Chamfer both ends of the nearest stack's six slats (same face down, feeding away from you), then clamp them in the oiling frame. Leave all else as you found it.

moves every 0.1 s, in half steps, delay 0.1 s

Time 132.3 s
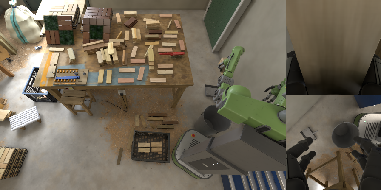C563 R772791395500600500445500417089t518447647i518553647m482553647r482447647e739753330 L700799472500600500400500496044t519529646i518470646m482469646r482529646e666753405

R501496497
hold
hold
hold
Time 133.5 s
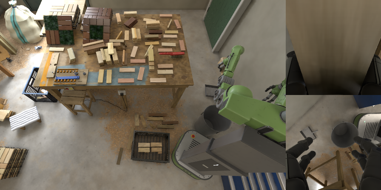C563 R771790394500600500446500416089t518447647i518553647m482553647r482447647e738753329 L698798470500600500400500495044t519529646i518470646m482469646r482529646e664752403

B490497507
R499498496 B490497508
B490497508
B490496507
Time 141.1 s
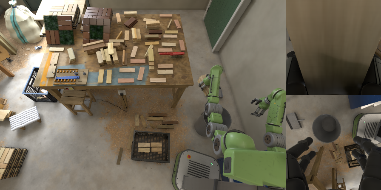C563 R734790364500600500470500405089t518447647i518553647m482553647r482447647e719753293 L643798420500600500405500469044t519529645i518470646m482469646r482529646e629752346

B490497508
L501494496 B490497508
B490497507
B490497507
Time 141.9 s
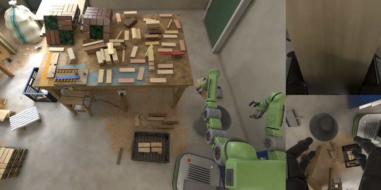C563 R728790359500600500474500404089t518447647i518553647m482553647r482447647e717753287 L636798410500600500406500465044t519529645i518470646m482469646r482529646e624752335

B495498504
hold
B498500501
hold
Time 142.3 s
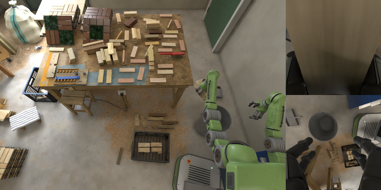C563 R728790358500600500474500403089t518447647i518553647m482553647r482447647e716753286 L635798408500600500406500465044t519529645i518470646m482469646r482529646e624752334

Li501537485m501538484r501464485 B498499501
Li501537485m501538484r501464485 B497499503
Li501537485m501538484r501464485 B495498504
Li501537485m501538484r501464485 B494498505
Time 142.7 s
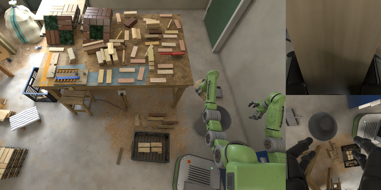C563 R727790358500600500475499403089t518447647i518553647m482553647r482447647e716753285 L634798408500600500407500464043t519529645i518470646m482469646r482529646e623752333

Li501537485m501538484r501464485 B492497505
Li501537485m501538484r501464485 B491498506
Li501537485m501538484r501464485 B490497507
Li501537485m501538484r501464485 B490497508
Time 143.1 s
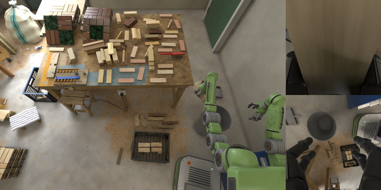C563 R725790355500600500476500403089t518447647i518553647m482553647r482447647e716753283 L631798404500600500407500463043t519529645i518470646m482469646r482529646e622752329

Li501537485m501538484r501464485 B490497508
Li501537485m501538484r501464485 B490497507
Li501537485m501538484r501464485 B490497507
Li501537485m501538484r501464485 B491497507
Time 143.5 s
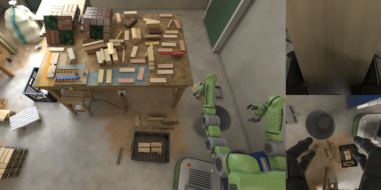C563 R723790352500600500479500402089t518447647i518553647m482553647r482447647e715753280 L627798399500600500408500461043t519529645i518470646m482469646r482529646e620752324

Li501537485m501538484r501464485 B492497506
Li501537485m501538484r501464485 B493498505
Li501537485m501538484r501464485 B494498504
Li501537485m501538484r501464485 B495499504
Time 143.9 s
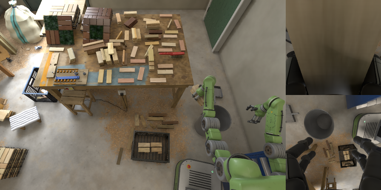C563 R721790350500600500480500402089t518447647i518553647m482553647r482447647e714753277 L625798395500600500409500459043t519529645i518470646m482469646r482529646e619752320

Li501537485m501538484r501464485
Li501537485m501538484r501464485 B498500501
Li501537485m501538484r501464485
Li502537485m501538484r501464485 B498499502
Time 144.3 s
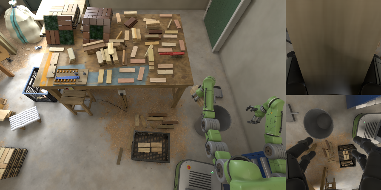C563 R720790349500600500481500402089t518447647i518553647m482553647r482447647e714753276 L624798393500600500409500459043t519529645i518470646m482469646r482529646e618752318

Li502537485m501538484r502464485 B497498503
Li502537485m502538484r502464485 B494498504
Li502537485m502538484r502464485 B493498505
Li502537485m502538484r502464485 B492498506
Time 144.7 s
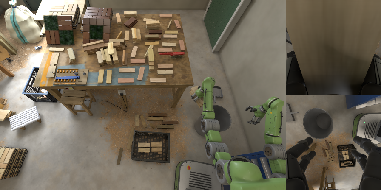C563 R719790348500600500482499402089t518447647i518553647m482553647r482447647e713753275 L622798391500600500409500458043t519529645i518470646m482469646r482529646e617752315

Li502537485m502538484r502464485 B491497507
Li502537485m502538484r502464485 B490497507
Li502537485m502538484r502464485 B490497507
Li502537485m502538484r502464485 B490497507
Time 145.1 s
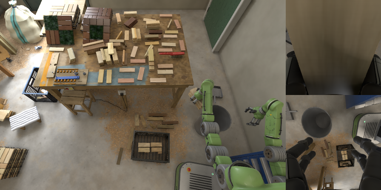C563 R717790345500600500484500401089t518447647i518553647m482553647r482447647e713753272 L620798387500600500410500456043t519529645i518470646m482469646r482529646e616752312

Li502537485m502538484r502464485 B490497507
Li502537485m502538484r502464485 B490497507
Li502537485m502538484r502464485 B491497507
Li502537485m502538484r502464485 B492497506
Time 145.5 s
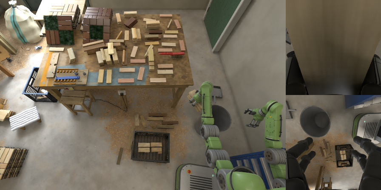C563 R715790342500600500486500401089t518447647i518553647m482553647r482447647e712753269 L617798382500600500411500454043t519529645i518470646m482469646r482529646e615752306

Li502537485m502538484r502464485 B494498505
Li502537485m502538484r502464485 B495499503
Li502537485m502538484r502464485 B497499502
Li502537485m502538484r502464485
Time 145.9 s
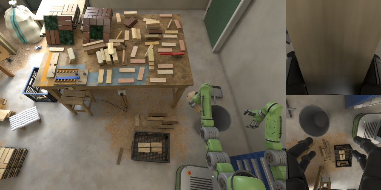C563 R714790340500600500487500401089t518447647i518553647m482553647r482447647e712753267 L615798378500600500412500453043t519529645i518470646m482469646r482529646e614752303

Li502537485m502538484r502464485 B500500501
Li502537485m502538484r502464485 B499502500
Li502537485m502538484r502464485 B499504500
Li502537485m502538484r502464485 B498505499
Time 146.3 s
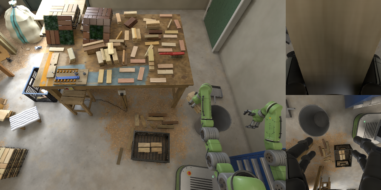C563 R713790340500600500487499401089t518447647i518553647m482553647r482447647e711753267 L614798378500600500412500453043t519529645i518470646m482469646r482529646e613752302

Li502537485m502538484r502464485 B498506499
Li502537486m502538484r502464485 B497508499
Li502537486m502538484r502464485 B497509499
Li502537485m502538484r502464485 B497510499
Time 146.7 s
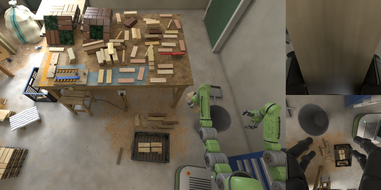C563 R711790339500600500487500401089t518447647i518553647m482553647r482447647e709753266 L612798378500600500412500453044t519529645i518470646m482469646r482529646e611752302

Li502537485m502538484r502464485 B497510499
Li502537485m502538484r502464485 B496510499
Li502537486m502538484r502464485 B496510498
Li502537486m502538484r502464485 B496510498
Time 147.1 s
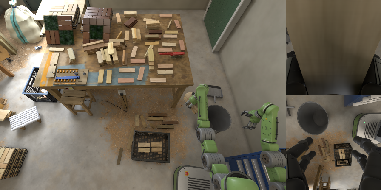C563 R707790338500600500486500401089t518447647i518553647m482553647r482447647e705753265 L608798377500600500411500453043t519529645i518470646m482469646r482529646e607752301

Li502537485m502538484r502464485 B497509499
Li502537485m502538484r502464485 B497508499
Li502537485m502538484r502464485 B498507499
Li502537486m502538484r502464485 B498506499
